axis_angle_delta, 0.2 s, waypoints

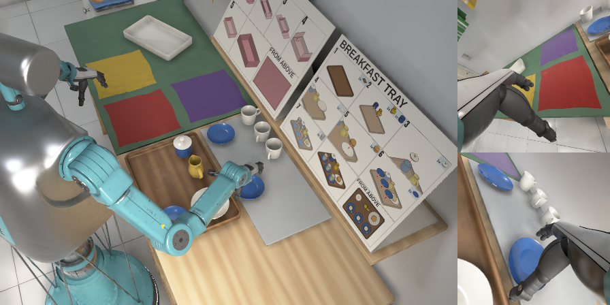R 497 -398 29, 4 0 -100, 100 3 4, 96, tips 16 -21 118, 21 115 118, 4 116 120. L 413 218 201, 0 0 -100, -100 0 0, 96, tips 15 12 123, 21 -106 124, 4 -106 125. Base. Camera -337 -915 1392, 52 37 -77, 57 -82 -1

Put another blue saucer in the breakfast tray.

right position: -0.1 0.0 0.0; rotation: 0.82 0.57 0.00 0.5; thumb: 0.2 -0.3 -0.2; index: 0.0 0.0 0.0; middle: 0.0 0.0 0.0
left position: 0.0 0.0 0.0
base: 0.0 0.0 0.0
